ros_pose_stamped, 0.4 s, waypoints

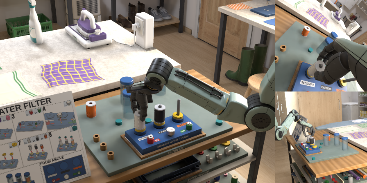R 494 332 139, 1 1 -100, 97 -22 1, 32, tips 19 31 149, 31 82 150, 8 82 149, -13 52 68. Base. Camera -564 955 927, 75 -44 -49, -50 -87 0
pose: {position: {x: 0.4939, y: 0.3317, z: 0.1394}, orientation: {x: -0.782, y: -0.624, z: -0.009, w: 0.002}}
gripper: {position: 0.0320}
thumb: {thumb_x: 0.0193, thumb_y: 0.0309, thumb_z: 0.1485}
index: {index_x: 0.0312, index_y: 0.0818, index_z: 0.1499}
middle: {middle_x: 0.0082, middle_y: 0.0821, middle_z: 0.1493}
ring: {ring_x: -0.0133, ring_y: 0.0522, ring_z: 0.0675}
base: {forward: 0.0000, left: 0.0000, turn_left: 0.000}

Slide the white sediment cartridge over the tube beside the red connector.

pose: {position: {x: 0.4939, y: 0.3317, z: 0.1400}, orientation: {x: -0.782, y: -0.624, z: -0.010, w: 0.002}}
gripper: {position: 0.0304}
thumb: {thumb_x: 0.0193, thumb_y: 0.0308, thumb_z: 0.1486}
index: {index_x: 0.0311, index_y: 0.0819, index_z: 0.1499}
ring: {ring_x: -0.0133, ring_y: 0.0523, ring_z: 0.0676}
